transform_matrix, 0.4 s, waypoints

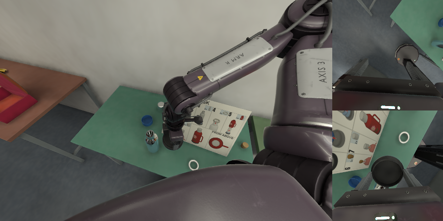R 320 -120 198, 0 -1 -100, -99 17 0, 86. L 339 475 469, 0 0 -100, 0 -100 0, 110. Base. Head -18 52. Camera 125 -22 679, 58 -19 -79, -31 -95 0
right matrix: -0.168 -0.986 0.000 0.320 -0.986 0.168 -0.007 -0.120 0.007 -0.001 -1.000 0.198; gripper: 0.086
left matrix: 1.000 0.000 -0.002 0.339 0.000 -1.000 -0.002 0.475 -0.002 0.002 -1.000 0.469; gripper: 0.110
base: 0.000 0.000 0.000
head: -0.313 0.908

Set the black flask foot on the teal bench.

right matrix: -0.022 -1.000 0.002 0.285 -1.000 0.022 -0.005 -0.110 0.005 -0.002 -1.000 0.086; gripper: 0.082
left matrix: 1.000 0.000 -0.001 0.339 0.000 -1.000 -0.001 0.475 -0.001 0.001 -1.000 0.469
head: -0.310 0.908
